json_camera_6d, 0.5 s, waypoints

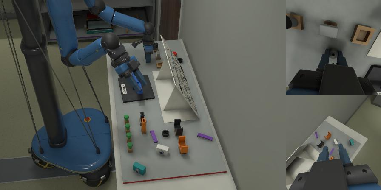R -10 -39 1433, 55 80 23, -58 56 -59, 33. L 31 -224 2131, 0 72 70, 13 69 -71, 26. Base. Camera 1348, 0 -72 -70
{"right": {"position": [-0.010, -0.039, 1.433], "rotation": [0.601, -0.193, -0.776, -0.579, 0.564, -0.589], "gripper": 0.033}, "left": {"position": [0.031, -0.224, 2.131], "rotation": [0.991, -0.093, 0.095, 0.133, 0.689, -0.712], "gripper": 0.026}, "base": [0.000, 0.000, 0.000]}

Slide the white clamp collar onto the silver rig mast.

{"right": {"position": [-0.010, -0.039, 1.433], "rotation": [0.601, -0.193, -0.776, -0.579, 0.564, -0.589], "gripper": 0.033}, "left": {"position": [-0.001, -0.213, 1.974], "rotation": [0.997, 0.049, -0.056, -0.074, 0.694, -0.716], "gripper": 0.016}, "base": [0.000, 0.000, 0.000]}
